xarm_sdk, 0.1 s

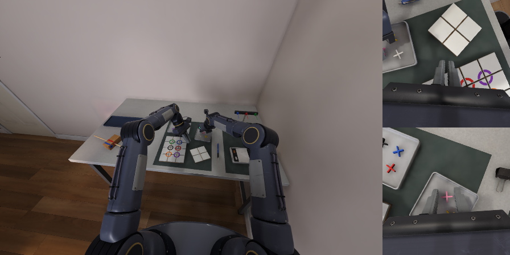R 733 -49 831, 47 19 -86, 38 -92 0, 30. L 604 54 859, -25 -43 -87, -87 50 1, 6. Camera 58 5 1482, 73 4 -68, 5 -100 0
right.set_servo_cartesian([733.1, -49.2, 831.3, 179.8, -30.2, 22.5])
right.set_gripper_position(235)
left.set_servo_cartesian([603.8, 53.9, 859.3, 179.6, -30.0, -119.8])
left.set_gripper_position(46)

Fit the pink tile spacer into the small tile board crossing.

right.set_servo_cartesian([733.7, -49.8, 826.6, 179.7, -30.3, 22.5])
left.set_gripper_position(61)
